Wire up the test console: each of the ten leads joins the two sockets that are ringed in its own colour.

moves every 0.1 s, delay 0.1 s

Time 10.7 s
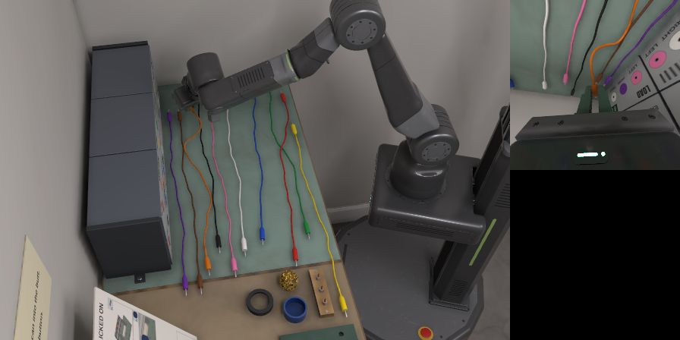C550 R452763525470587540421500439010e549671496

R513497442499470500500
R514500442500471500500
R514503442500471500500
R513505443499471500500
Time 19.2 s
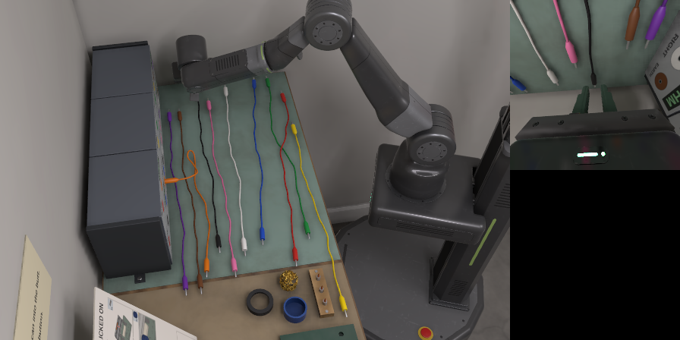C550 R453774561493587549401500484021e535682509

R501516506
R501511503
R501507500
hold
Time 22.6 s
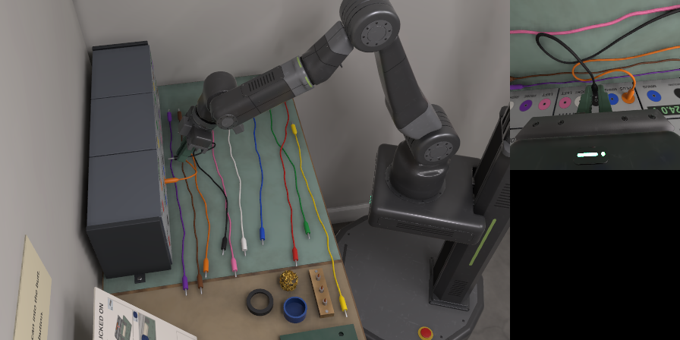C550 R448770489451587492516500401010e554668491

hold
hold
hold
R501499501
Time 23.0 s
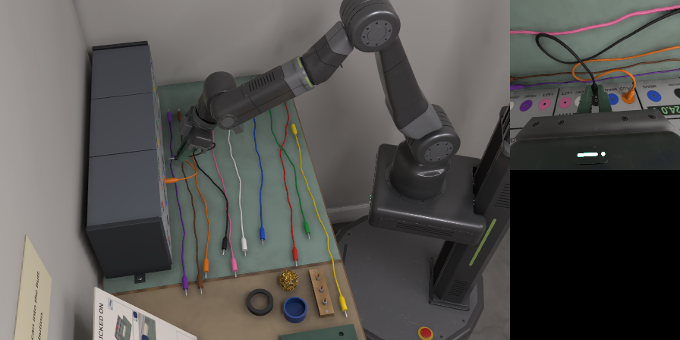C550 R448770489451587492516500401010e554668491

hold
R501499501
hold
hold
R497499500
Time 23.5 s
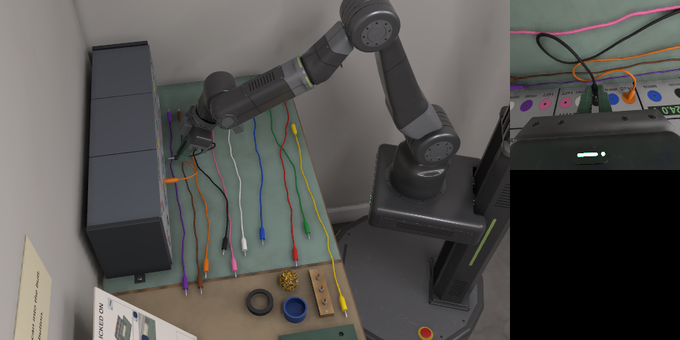C550 R448770490451587492516500401010e554668491

R492499500
R488499499
R486499498
R483500497
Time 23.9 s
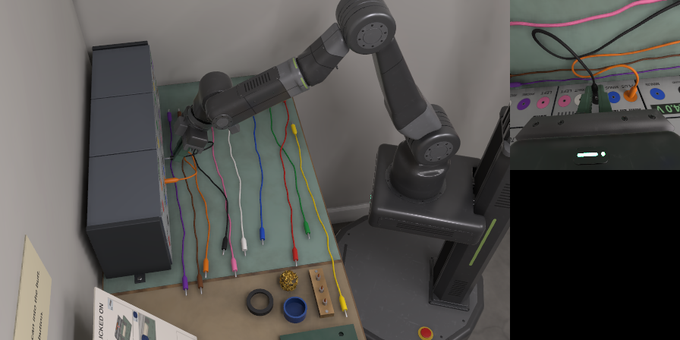C550 R445770489451587492516500401010e552670490

R479501498500500501500
R484501499
R488500499
hold
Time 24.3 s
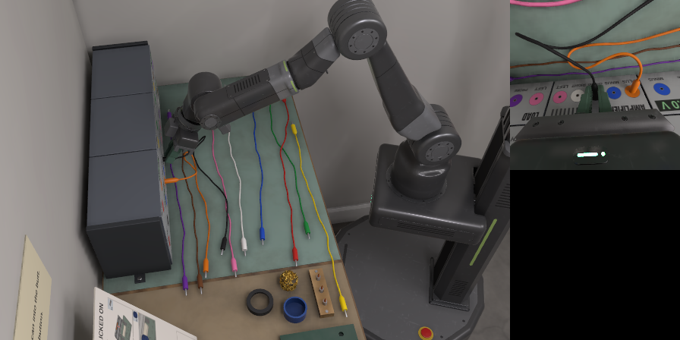C550 R441771488453588492516500401010e547673490

hold
hold
R496499500
R501499501500500503511
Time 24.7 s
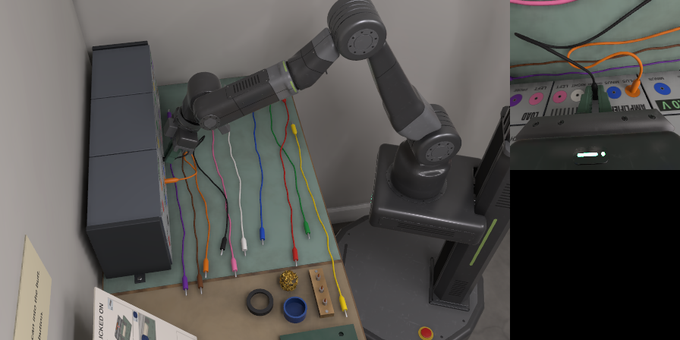C550 R440771488453588492516500401010e548672490

R502498501
hold
hold
hold
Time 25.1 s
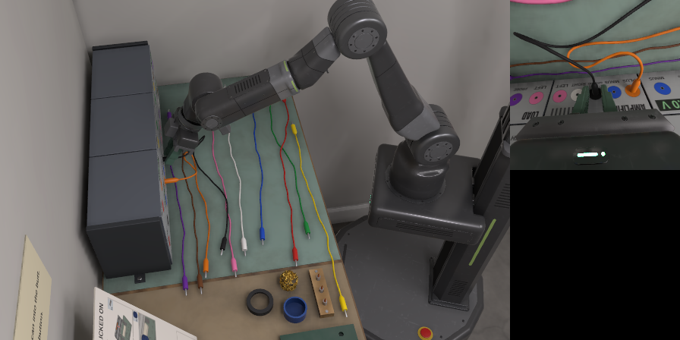C550 R440770488451587492516500401021e548672490

R502499501500500501500
hold
hold
hold
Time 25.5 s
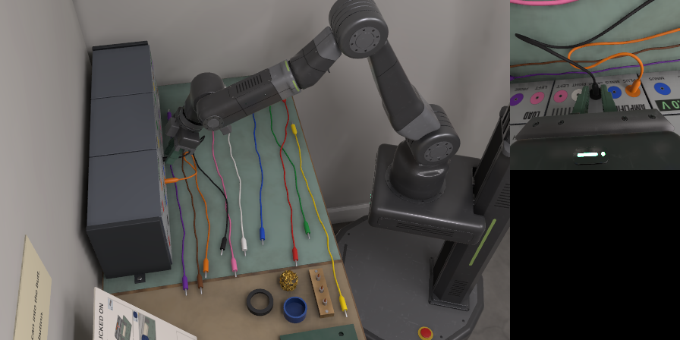C550 R440770489451587492516500401021e549672490

R511487501500499500500
R522474500500496500500
R530470490500488500500
R532478478500480500500
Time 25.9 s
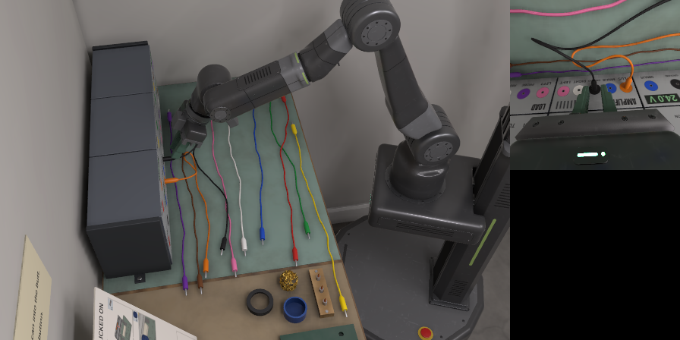C550 R447763488451587490521500402021e554668491

R527488468500476500500
R523496463500474500500
R520502460499473499500
R519504460499473499500
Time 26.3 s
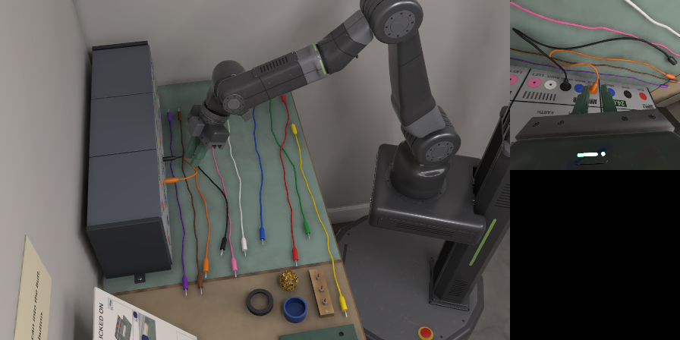C550 R458759474458587473555501416021e564663491

R518504460500473500500
R519504460500473500500
R520505460499473500500
R520507460499473500500
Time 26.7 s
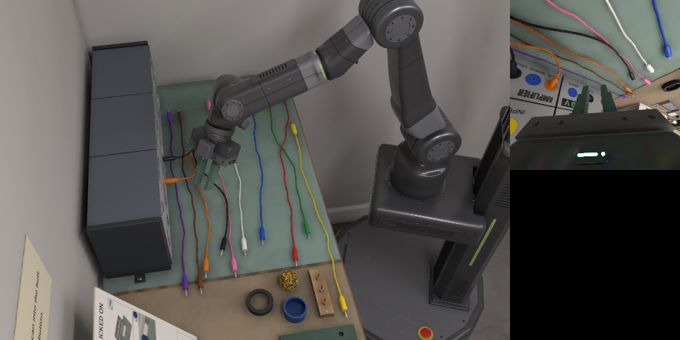C550 R466762456472587459583500445021e563664488

R521511458500474500500
R521514458500475500500
R518515465500480500500
R513514475499486500500
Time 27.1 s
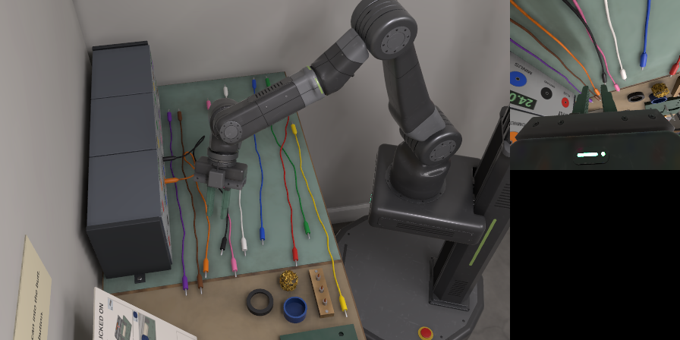C550 R474767438490587451598500480021e560667482

R508508487499493500500
R503502497
R502499501500500500500
hold
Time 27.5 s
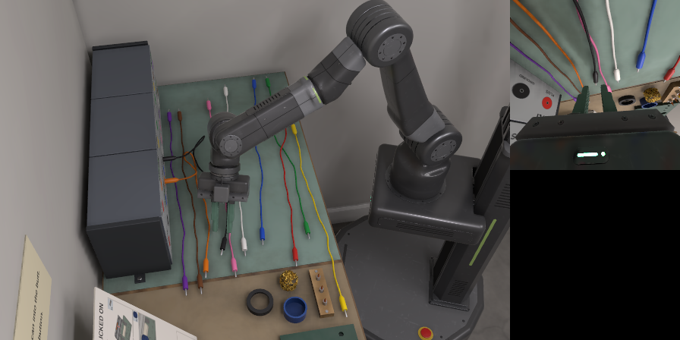C550 R477770433494586450599500489021e557668479

R501500501
R500507498500501500500
R499514495500502500500
R499517494500502500500
R500515496500502500500
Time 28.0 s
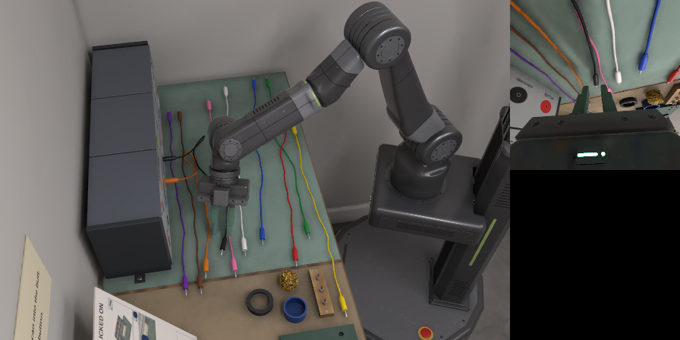C550 R477774432494587450599500487021e556670478

R501511498
R501506500
hold
R500499501
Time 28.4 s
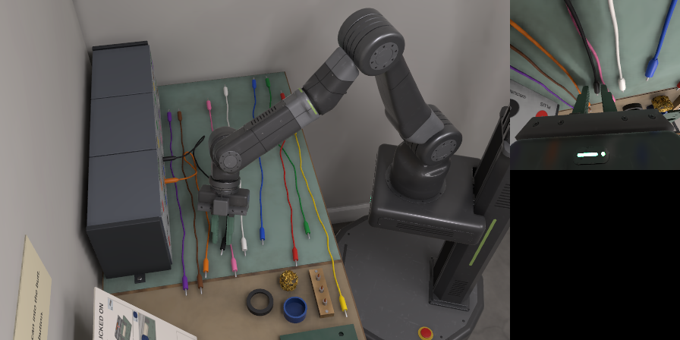C550 R476779431493587451599500486021e553671476

R496499502
R493499502
R495499502
R500499501
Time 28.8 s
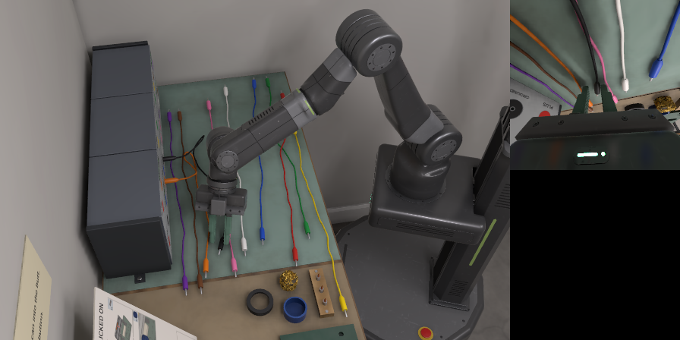C550 R474779431493587451599500486021e552672476

R502501500
R502502500500500500479
R501502501
hold
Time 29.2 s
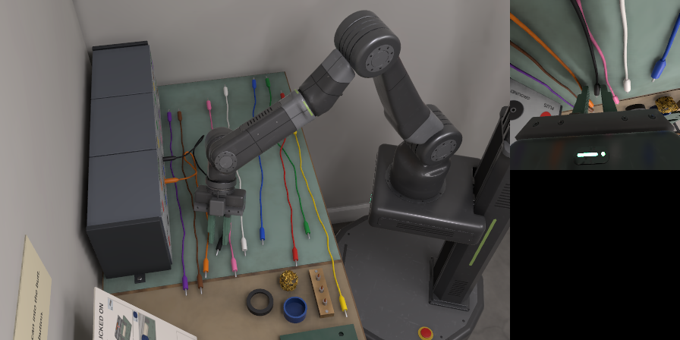C550 R474780431493587451599500486021e551672476

hold
hold
hold
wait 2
R502486505500503501500
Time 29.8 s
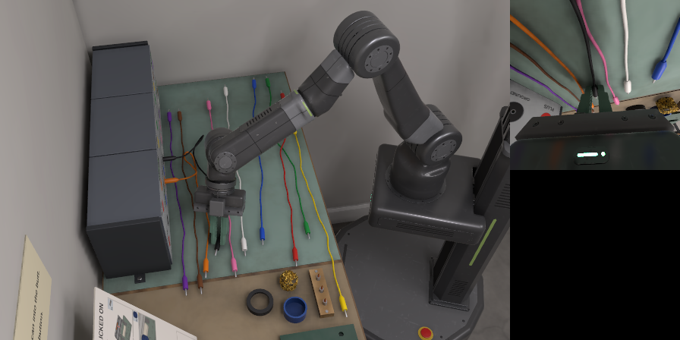C550 R474780431493587451599499486011e551673476

R502473510500507501500
R501468514500514500500
R499472515500522499500
R497480513500526500500
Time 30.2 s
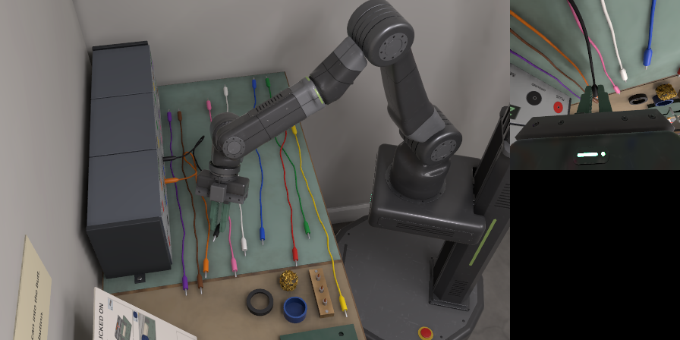C550 R474770435485587452595500470011e558668479

R497490510500527501500
R496496509500528500500
R496497509500529500500
R496498509500528500500
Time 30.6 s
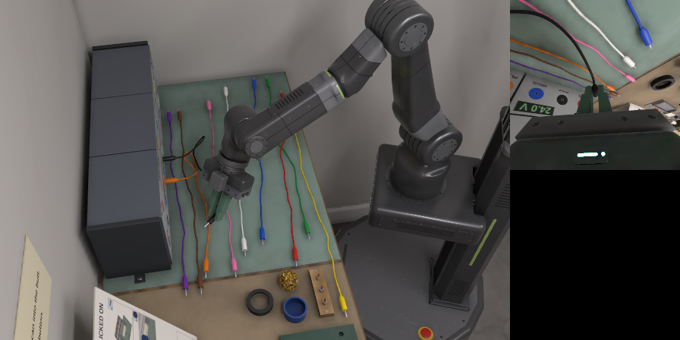C550 R472766440468587462575499434011e566664481

R495499508500528501500
R491500508500528500500
R487502507500528500500
R478507504500524500500
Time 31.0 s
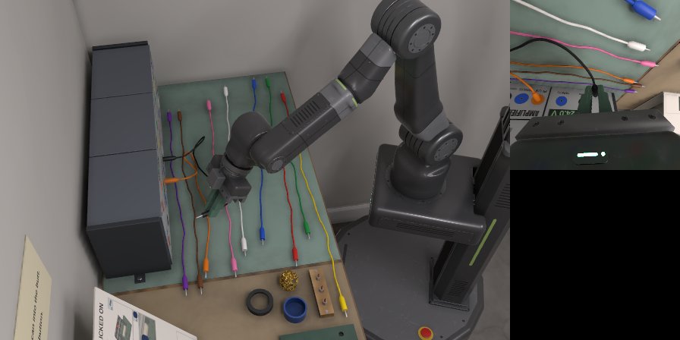C550 R469766443455587479542500409011e569663478

R472510500500519501500
R474509499500513501500
R482506499500508500500
R491502501
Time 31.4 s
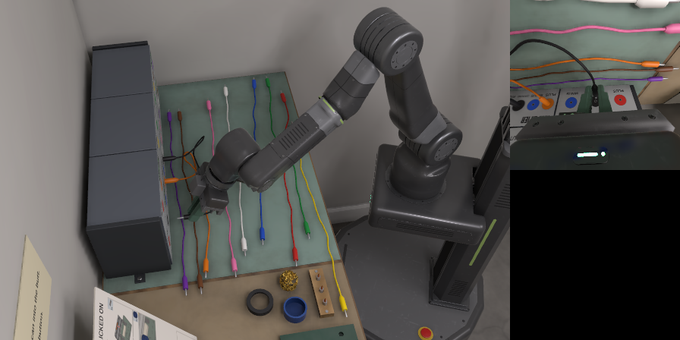C550 R458770443451587491518500402011e561668473

R498500501
R501498501499500501500
hold
hold
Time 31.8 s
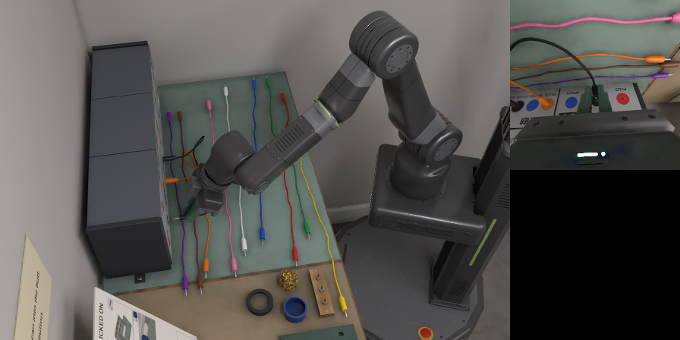C550 R456770443451587492516500401011e559670472

R497500499
R492500498
R489499498
R489499499
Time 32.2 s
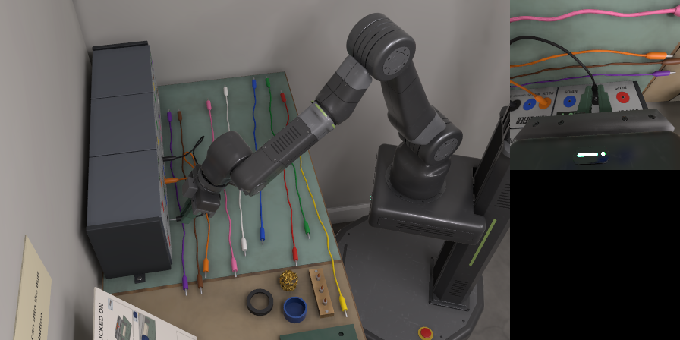C550 R454771442451587492516500401011e557671471

R493499500
hold
hold
hold
R489500499
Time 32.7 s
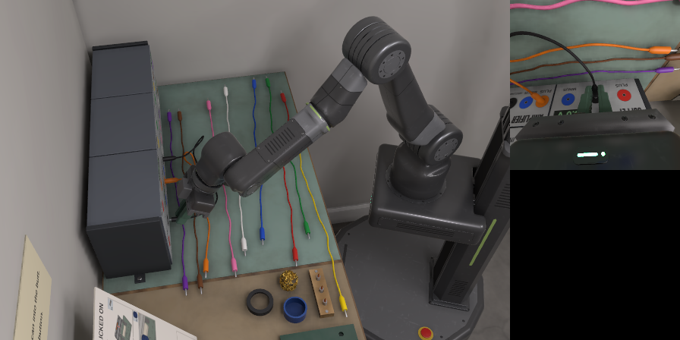C550 R452771442451587492516500401011e555672471

R480501498
R482500498
R485500498
hold
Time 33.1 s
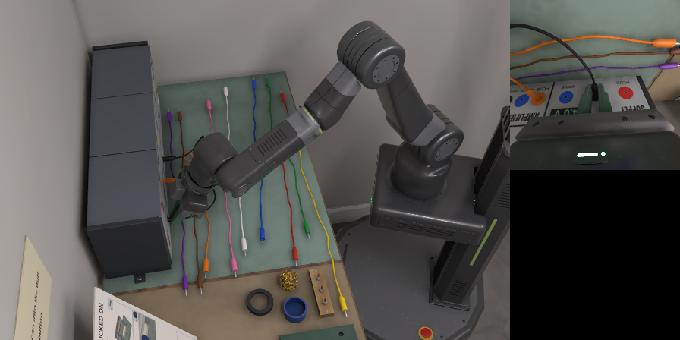C550 R448771441453588492516500401011e552674470

hold
R496499500
R500499500500500503510
R501499500
hold
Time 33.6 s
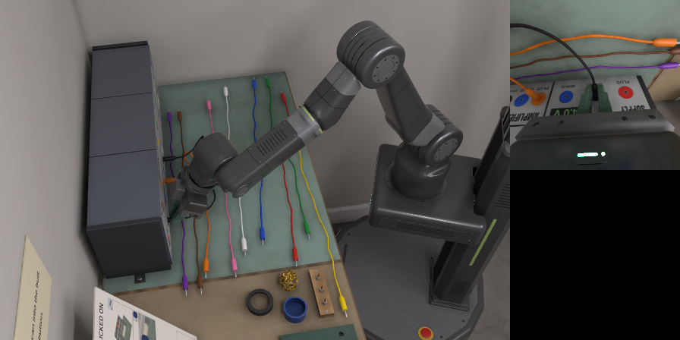C550 R448771441452588492516500401011e552674470

hold
hold
hold
hold
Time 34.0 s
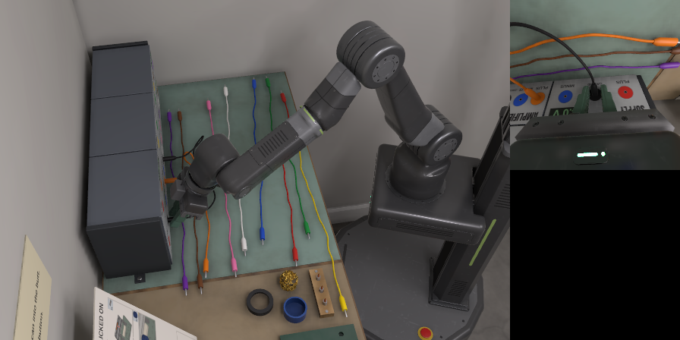C550 R448771441451587492516500401021e553674470

hold
R502498501
hold
hold
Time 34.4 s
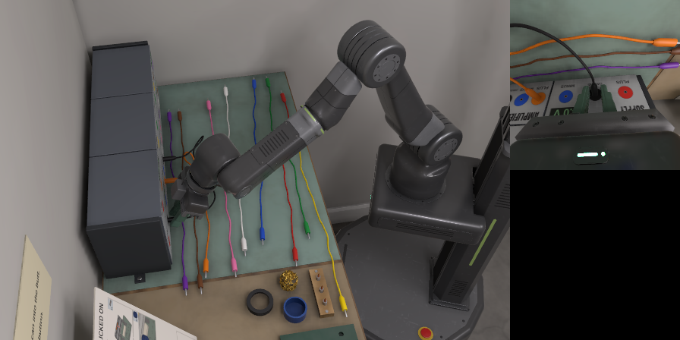C550 R448771441451587492516500401021e553673470

R501499501
hold
R503497501
R512486502499498500500
R521474502499495500500
R528471499500487501500
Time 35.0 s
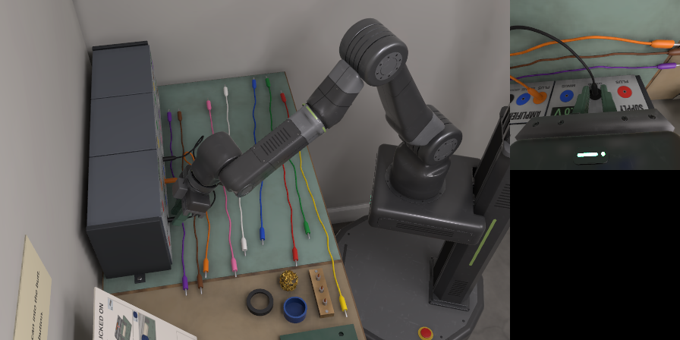C550 R451767442451587491518500402021e558670472

R529477493500479500500
R524487489500475500500
R519496487500473500500
R516501486500473500500
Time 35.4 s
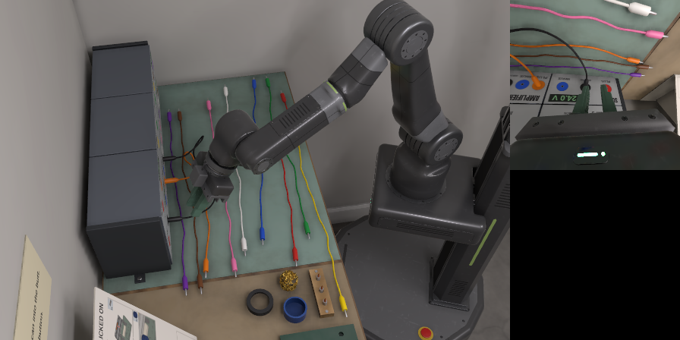C550 R461759439455586478543500410021e566665477

R515502485500473500500
R515503485500472500500
R515503486500472499500
R515503487500473500500
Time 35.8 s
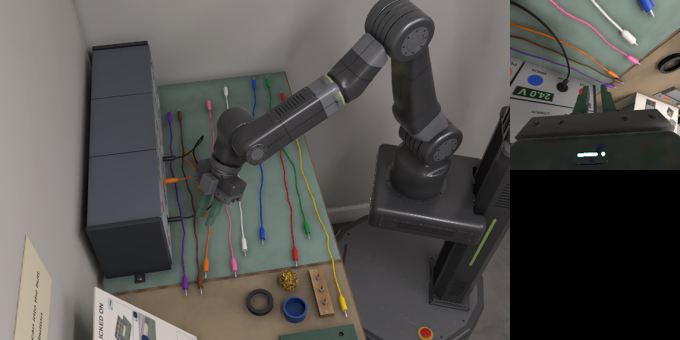C550 R469761431469586460579500439021e565665478

R516503487500473500500
R517504487500473500500
R517506487500472500500
R517510486500472500500
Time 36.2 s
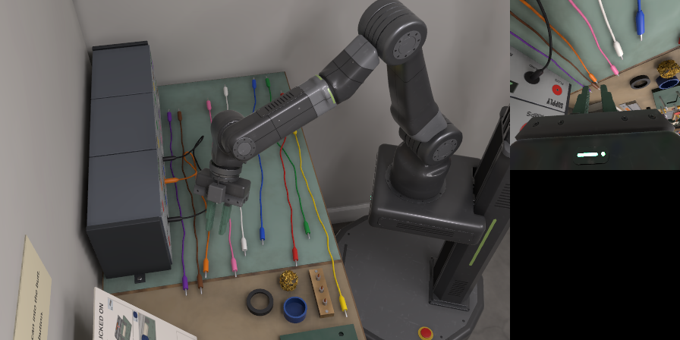C550 R475762426485587452595500470021e562666477

R517514486500474500500
R516515488500479500500
R512513492500485500500
R507507496499492500500
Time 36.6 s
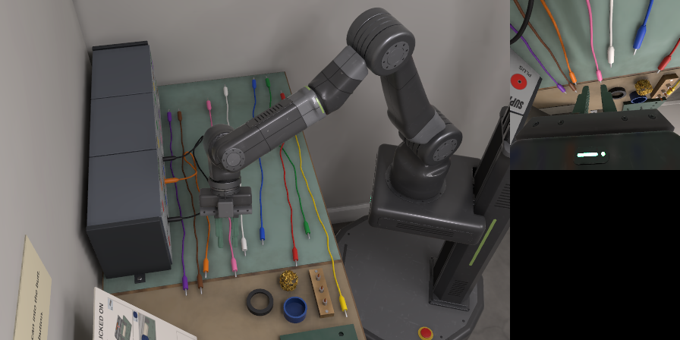C550 R481768420504587451600500507021e557670474

hold
hold
hold
R501500501
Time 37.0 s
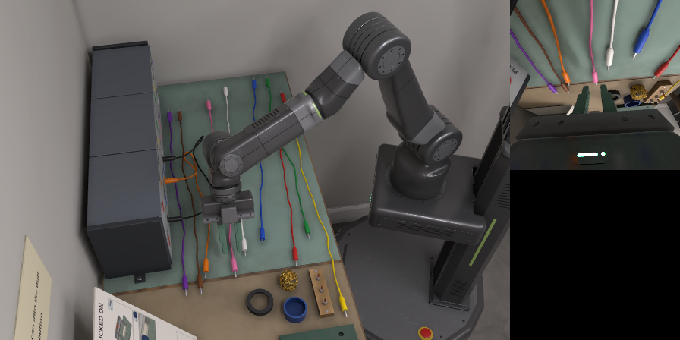C550 R483770419507586450599500514021e556671473

hold
R502504499
R502513496500499500500
R502519494
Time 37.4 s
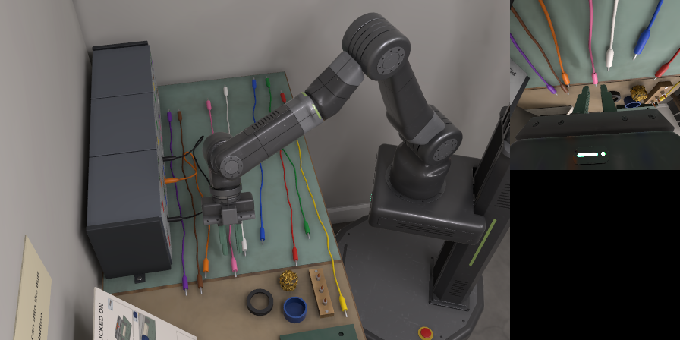C550 R483772419507586450599500515021e555671473

R502519494
R502514497
R502509499
R501505500
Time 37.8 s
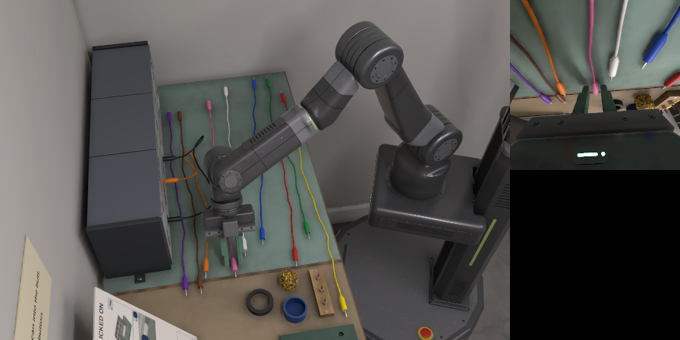C550 R484780416508586450599500515021e552674470

hold
R501499501
R501499501500500500480
hold
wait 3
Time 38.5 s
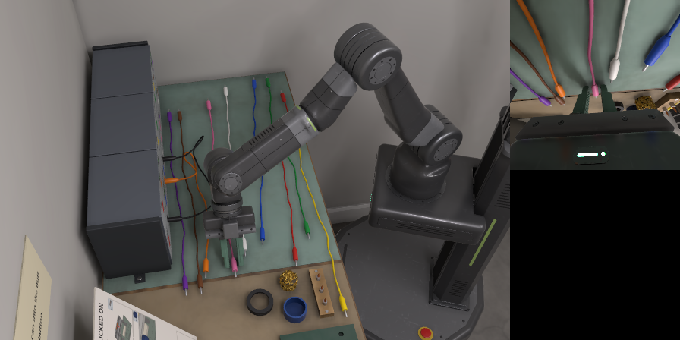C550 R484780416508586450599500515021e551675469

hold
hold
hold
hold
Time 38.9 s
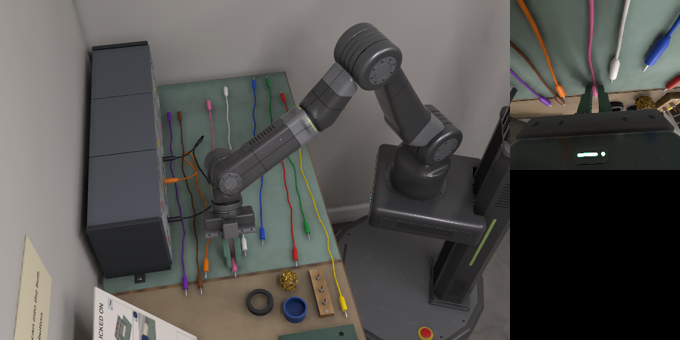C550 R484780416508586450599500515010e551675469

hold
hold
R501499500
hold
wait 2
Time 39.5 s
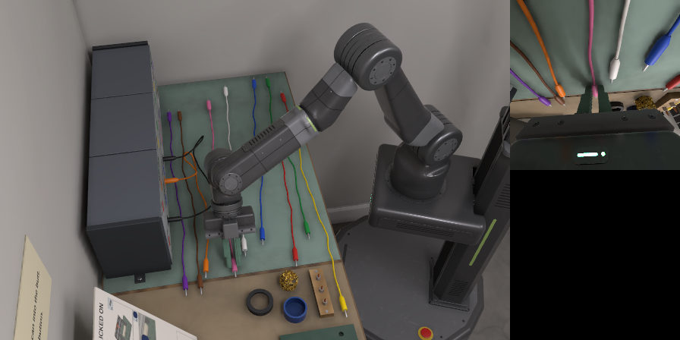C550 R484780416508586450599500515010e551675469

R500486505500503500500
R498473512500508500500
R495467526500513500500
R491469539500518500500
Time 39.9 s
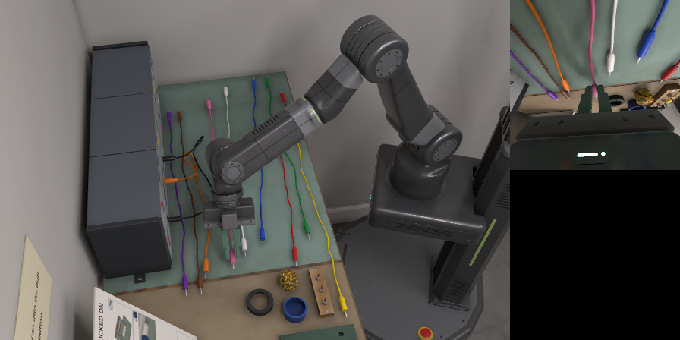C550 R483773420504586450600500507010e554672472

R487476550500523500500
R485483557501525500500
R484489561501525500500
R484492563501526500500
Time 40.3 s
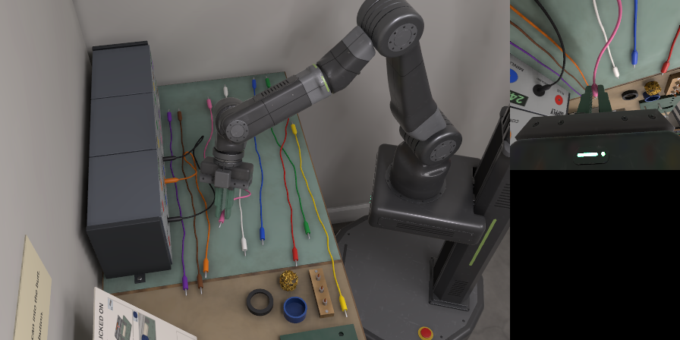C550 R476764442487587452596500473010e562665483

R484494564500526501500
R484497565500526501500
R484500565501527500500
R485503565501527500500
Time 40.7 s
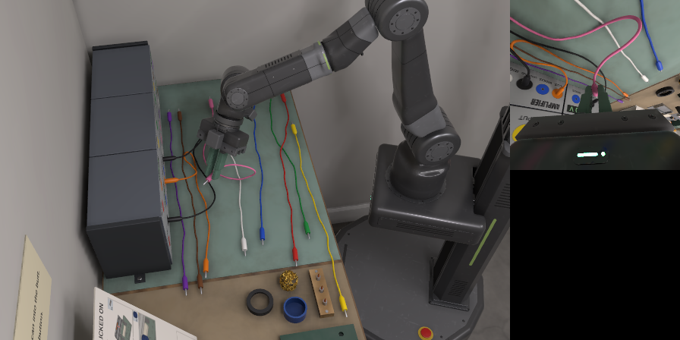C550 R468762473467587462575499434010e566662493

R485504563501526500500
R484506561501525500500
R480508555501525500500
R477510546500524501500
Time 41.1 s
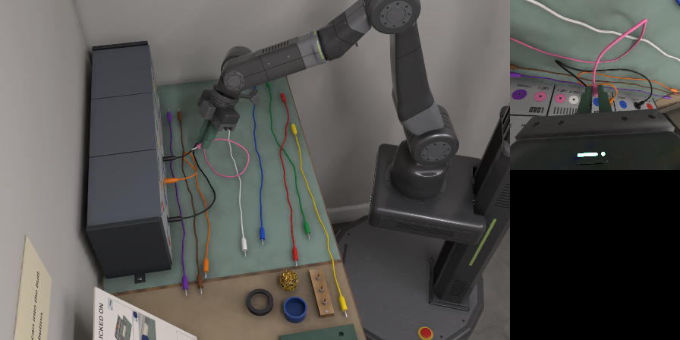C550 R460765500456587477545500411010e563663499

R472511529500521501500
R470511514501518500500
R473510503501513500500
R481507499500508501500
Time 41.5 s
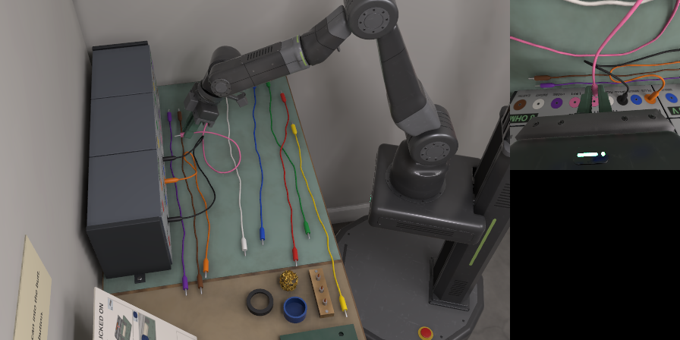C550 R449769508452587489521500402010e556667499

R491503499500504501500
hold
hold
hold
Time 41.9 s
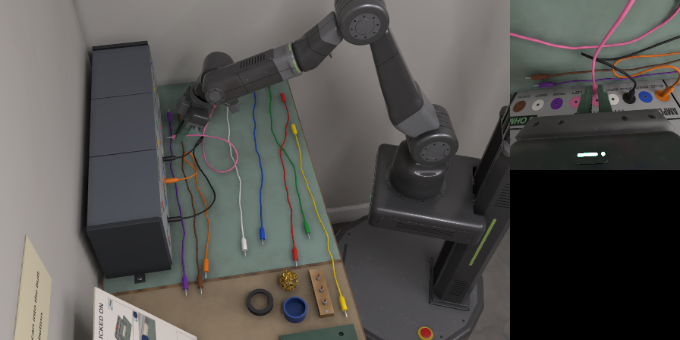C550 R445771508451587492516500401010e551670498

hold
hold
hold
hold
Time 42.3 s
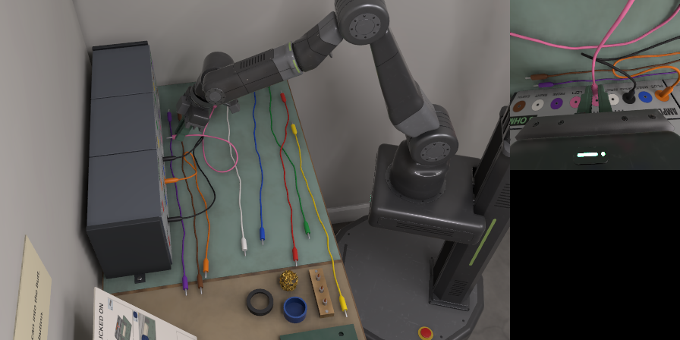C550 R445771508451587492516500401010e551670498

hold
R496499499
R491499498
R489499498
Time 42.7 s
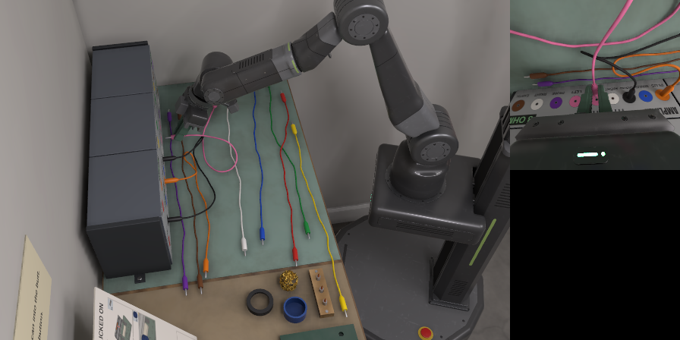C550 R444771507451587492516500401010e551670498

R487499498
R483500497
R479501497
R484501498
